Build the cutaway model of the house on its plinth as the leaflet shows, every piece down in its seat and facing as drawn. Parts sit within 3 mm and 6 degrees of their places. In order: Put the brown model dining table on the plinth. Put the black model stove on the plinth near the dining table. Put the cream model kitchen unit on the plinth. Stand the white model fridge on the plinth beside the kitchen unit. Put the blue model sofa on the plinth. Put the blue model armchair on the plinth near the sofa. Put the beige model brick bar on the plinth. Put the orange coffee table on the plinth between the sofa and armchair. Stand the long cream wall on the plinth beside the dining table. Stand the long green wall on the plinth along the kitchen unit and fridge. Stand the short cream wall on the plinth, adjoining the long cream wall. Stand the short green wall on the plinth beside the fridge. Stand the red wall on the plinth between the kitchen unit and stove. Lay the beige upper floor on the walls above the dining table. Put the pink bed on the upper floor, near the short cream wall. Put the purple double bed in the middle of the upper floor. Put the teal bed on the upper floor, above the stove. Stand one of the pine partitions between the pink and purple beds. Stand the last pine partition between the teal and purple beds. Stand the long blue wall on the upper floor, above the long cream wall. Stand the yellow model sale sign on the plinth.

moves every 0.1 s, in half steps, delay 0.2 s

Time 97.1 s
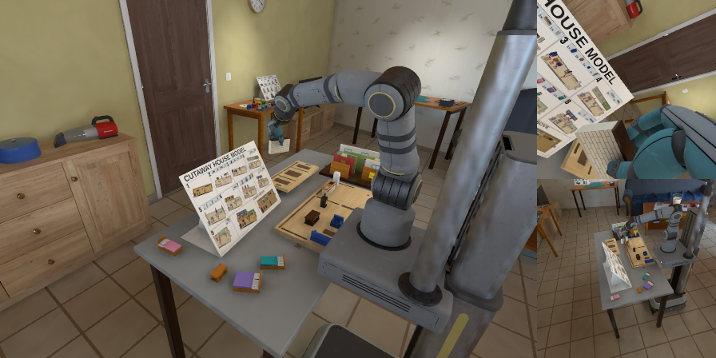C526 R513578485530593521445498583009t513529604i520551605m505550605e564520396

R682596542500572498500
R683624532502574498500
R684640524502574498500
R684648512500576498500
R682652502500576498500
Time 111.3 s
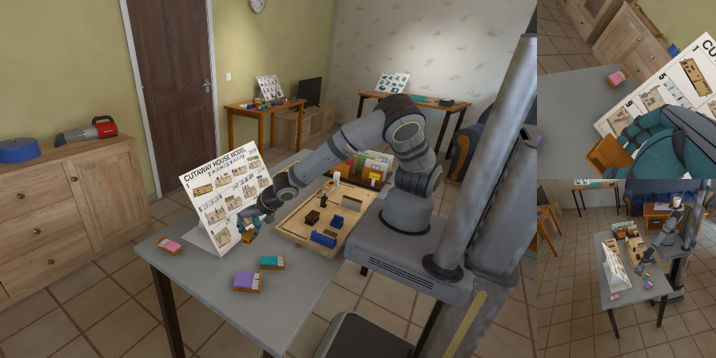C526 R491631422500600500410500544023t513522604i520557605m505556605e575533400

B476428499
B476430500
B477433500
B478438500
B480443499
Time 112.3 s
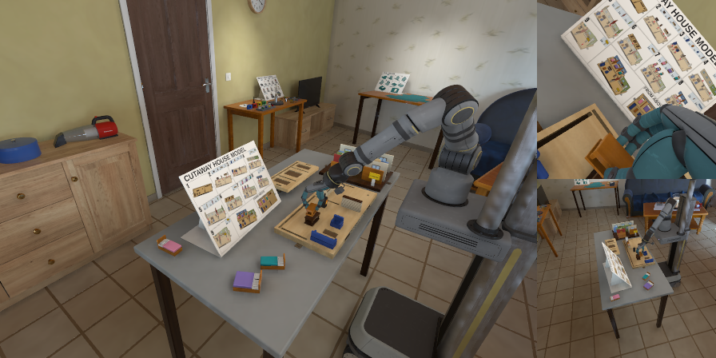C526 R545631460499600500410500544023t512522604i520557605m505556605e628534438

hold
hold
hold
hold
hold
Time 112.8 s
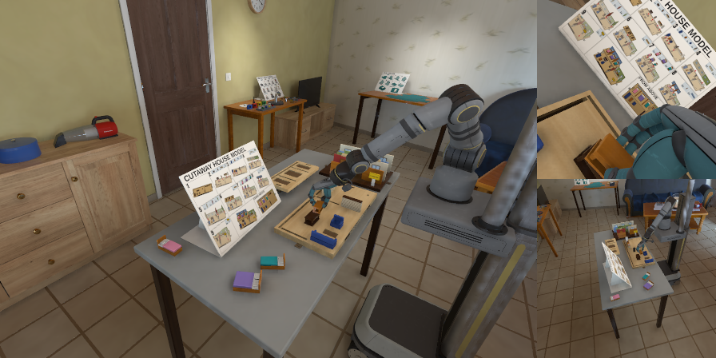C526 R551631464500600500410500544023t512522604i520557605m505556605e634534442

R490494499500496500500
R477492495500490500500
R451492487500476500500
R428496480500464500500
R403498474502446498500
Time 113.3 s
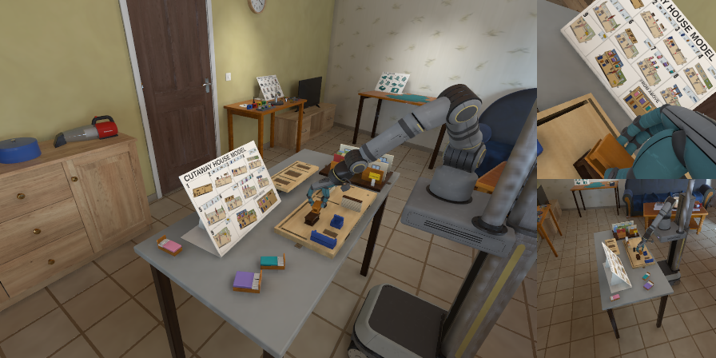C526 R548630463500600500409500542023t512522604i520557605m505556605e633534443

R387500472502434498500
R393498473502420500500
R414496478500410502500
R464494483500404502500
R516490488499402504500
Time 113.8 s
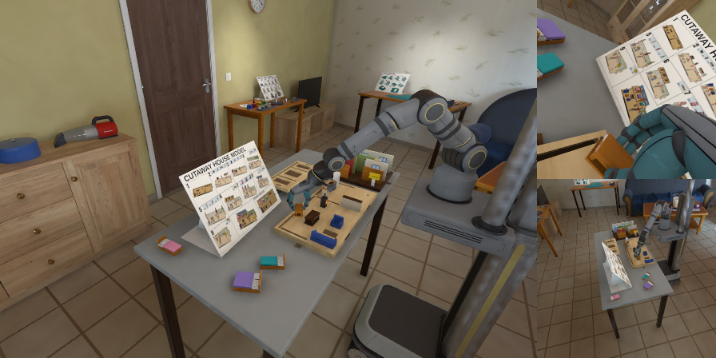C526 R529631458502600503400502502023t512522604i520557605m505556605e622539458

R573490486499406504500
R611490484499414504500
R636496479499424504500
R643504478499432504500
R632526481500444502500
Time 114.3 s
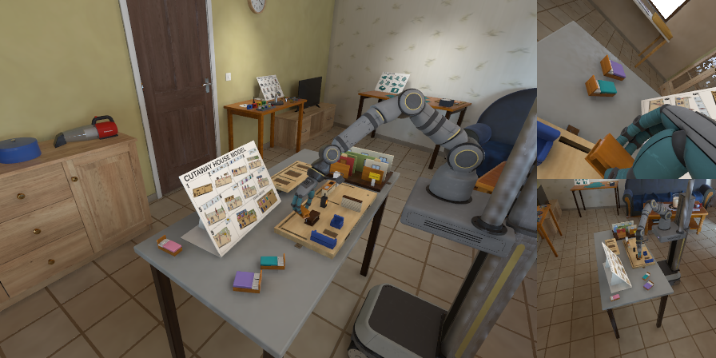C526 R537630455498600504418501443022t512522604i520557605m505557605e621543486

R609546483500456500500
R579566487500470498500
R550574491498480498500
R525564495
R512548500t502519494m500488495
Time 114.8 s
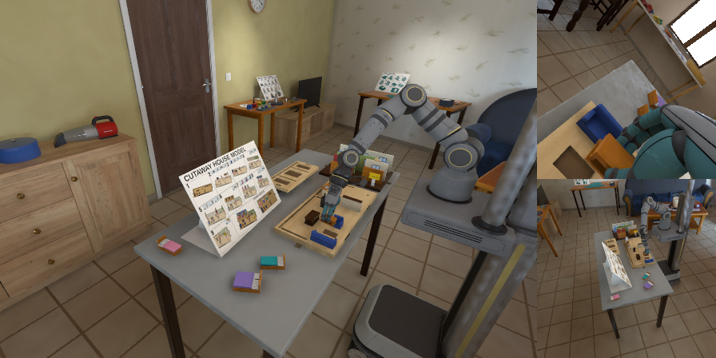C526 R559637451495600504442500419022t512522604i520557605m505557605e629541500

R504526501
hold
hold
hold
hold
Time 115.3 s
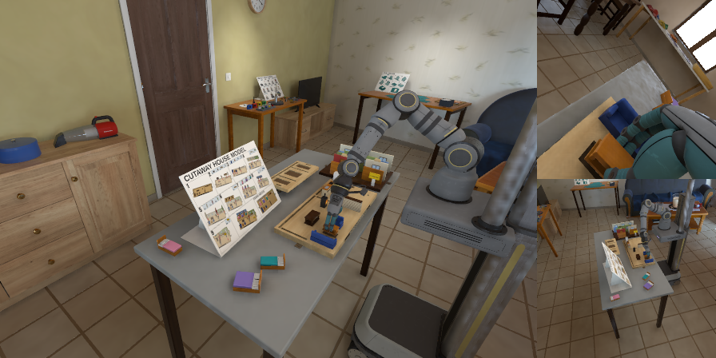C526 R561645451496600503444500417023t512521604i520557605m506556605e627547503

R502500500500502500500
R502504500500504502500
R502506500
R502508500500504502500
R500506502
R500508502
R502506500
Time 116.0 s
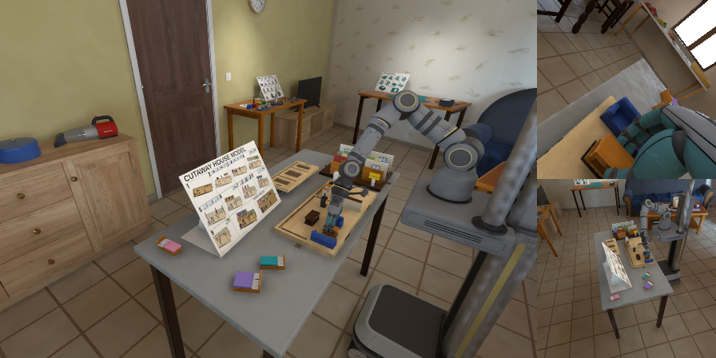C526 R561646451495600503443499418023t512521604i520557605m506556605e626547503

R504506499
R502504500498500498500
R500504502493500493500t503519494i498491497
R497502506491500491500
hold
